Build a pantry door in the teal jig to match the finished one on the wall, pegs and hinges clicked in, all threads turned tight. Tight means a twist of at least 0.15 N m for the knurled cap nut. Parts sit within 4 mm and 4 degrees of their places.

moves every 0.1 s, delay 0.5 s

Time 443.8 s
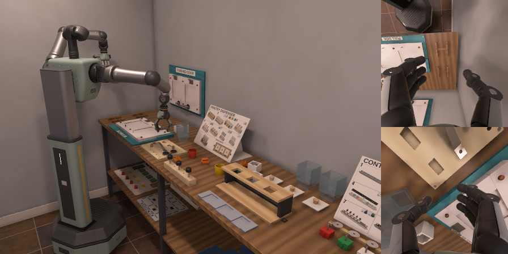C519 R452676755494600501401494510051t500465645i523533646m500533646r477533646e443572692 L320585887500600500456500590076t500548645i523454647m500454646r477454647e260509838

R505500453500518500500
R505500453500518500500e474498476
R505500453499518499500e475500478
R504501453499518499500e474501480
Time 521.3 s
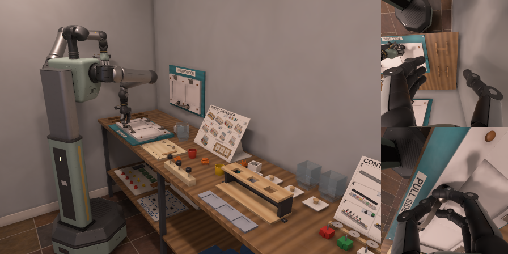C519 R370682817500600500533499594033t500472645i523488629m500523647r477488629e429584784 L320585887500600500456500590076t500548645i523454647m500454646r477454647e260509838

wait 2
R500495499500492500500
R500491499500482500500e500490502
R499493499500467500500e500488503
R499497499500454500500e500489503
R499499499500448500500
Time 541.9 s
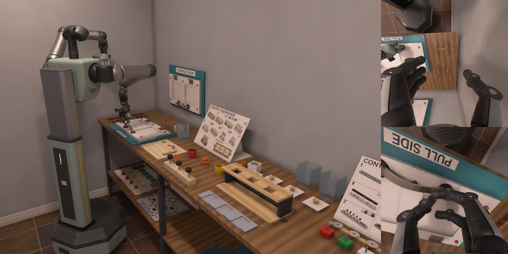C519 R370679817500600501405500533033t500474645i523487626m500524646r477487626e427572787 L320585887500600500456500590076t500548645i523454647m500454646r477454647e260509838

R500500499500447500500e493489506
R500500499500446500500
R500499499501447500500
R499499498501446500500
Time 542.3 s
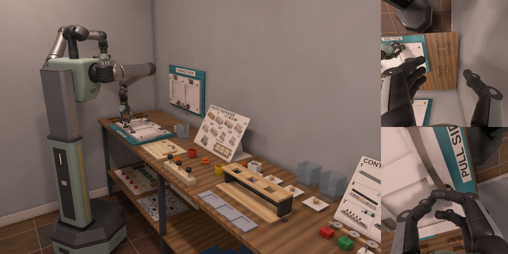C519 R370679817500600500407500464033t500474645i523487626m500524646r477487626e426569788 L320585887500600500456500590076t500548645i523454647m500454646r477454647e260509838

R499499498500446500500
R500499499500447500500e500503500
R500499500501447500500
R500500499501446500500e500501500
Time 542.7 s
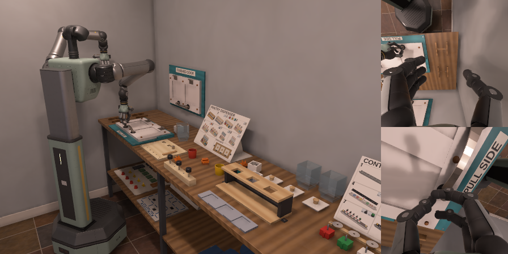C519 R370680817500600500470500405033t500474645i523487626m500524646r477487626e424563790 L320585887500600500456500590076t500548645i523454647m500454646r477454647e260509838

R500499499500447500500e500504500
R500499499500446500500
R500499499501447500500e500500500
R499499499501446500500e500502500
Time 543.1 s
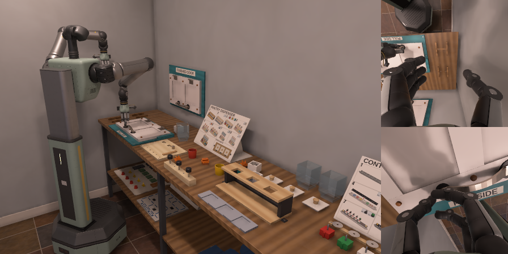C519 R370679817500600500539500408033t500474645i523487626m500524646r477487626e423562791 L320585887500600500456500590076t500548645i523454647m500454646r477454647e260509838

R499500498500446500500
R500500499500447500500
R500499499500449500500
R499503499500462500500
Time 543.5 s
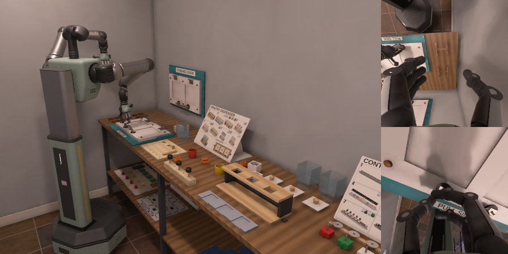C519 R370679817500600500596500473033t500474645i523487626m500524646r477487626e423562791 L320585887500600500456500590076t500548645i523454647m500454646r477454647e260509838

R500507499501476500500
R500505499501488500500
R500502499500496500500
hold
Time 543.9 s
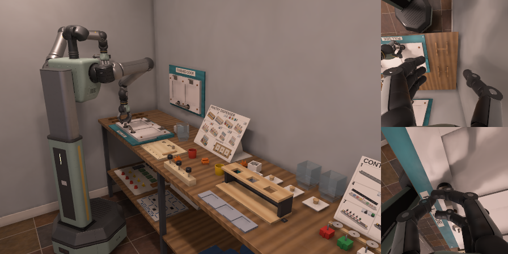C519 R370680817500600500586500551033t500474645i523487626m500524646r477487626e422560792 L320585887500600500456500590076t500548645i523454647m500454646r477454647e260509838

hold
Rt500509500m500492500
Rt500510500
Rm500492500
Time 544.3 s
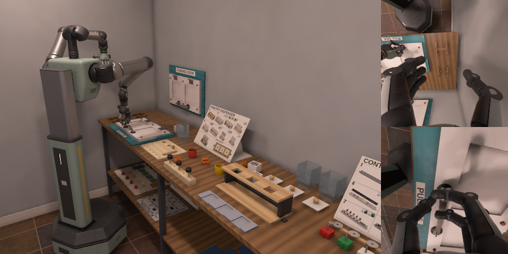C519 R370682817500600501566499575033t500474645i523487626m500524646r477487626e421560793 L320585887500600500456500590076t500548645i523454647m500454646r477454647e260509838

Rm500495500
Rm500494500
Rt500504499m500492499
Rt500506498m500490498
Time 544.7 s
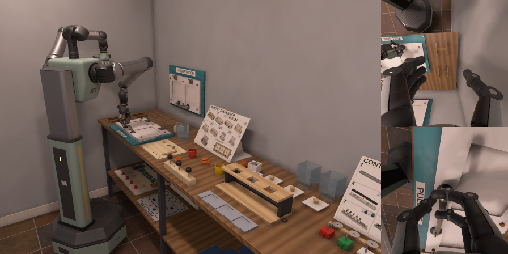C519 R370682817500600500566500575027t500477645i523487626m500521647r477487626e421561793 L320585887500600500456500590076t500548645i523454647m500454646r477454647e260509838

Rt500508498m500488497
Rt500509497m500487496
Rt500510496m500487495
Rt500511496
hold
R500499499500502500500
R500499499500510500500
R500499499500520500500
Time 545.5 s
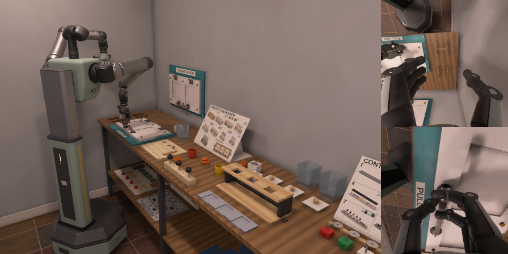C519 R370682817500600500566500575016t500483645i523487626m500516648r477487626e421560793 L320585887500600500456500590076t500548645i523454647m500454646r477454647e260509838

R500499499500534500500
R500499499500547500500
R500499499500552500500e505511496
R500500500500553500500
R500499500500553500500
R501499499500553500500t500501499m500497498
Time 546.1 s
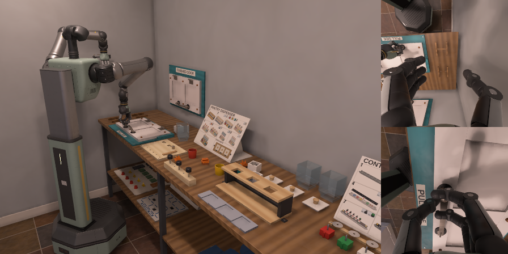C519 R370682817500600500576500564016t500483645i523487626m500516648r477487626e421561792 L320585887500600500456500590076t500548645i523454647m500454646r477454647e260509838

R501499499500552500500t500502499m500496497e503508497
R501499499500552500500t500503498
R501499500500552500500t500506497m500494497
R501500499499553500500t500508497m500493498
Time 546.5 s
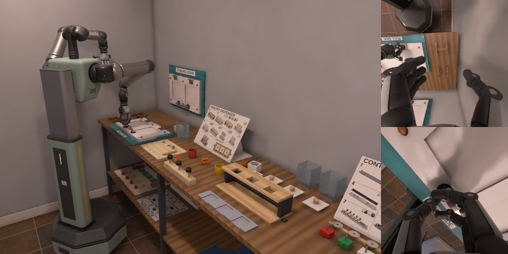C519 R370682817500600500600500496016t500483645i523487626m500516648r477487626e424566790 L320585887500600500456500590076t500548645i523454647m500454646r477454647e260509838

R500500499499553500500t500510497m500492498
R500500499500553500500
R500500499500552500500e501507498
R500500498499552500500t500501500m500497500
